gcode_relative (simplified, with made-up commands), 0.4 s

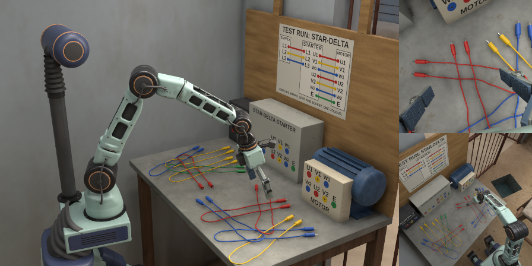R 580 -121 91, 31 0 -95, -3 -100 -1, 138. Base. Camera -121 -1508 949, 29 87 -38, 95 -32 -1

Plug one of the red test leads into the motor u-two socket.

G91 G1 X44.3 Y-8.3 Z-4.2 A-0.4 B-5.9 C0.0 S86.6
